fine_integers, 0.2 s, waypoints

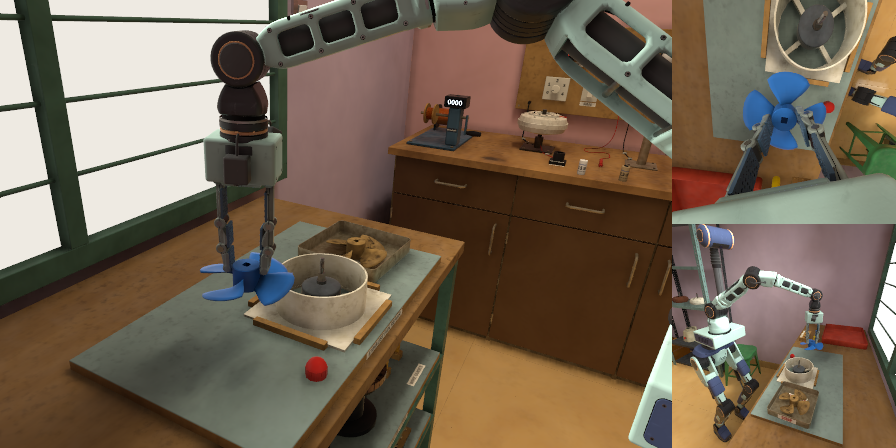R 608 238 178, 1 1 -100, -81 -59 -1, 40. Base. Camera 92 664 510, 58 -71 -39, -76 -64 4
60777,23843,17793,-27960,14132,-69,4048,0,0,0

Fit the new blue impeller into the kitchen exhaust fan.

60753,17756,18593,-27975,14153,5,3257,-22,6,0
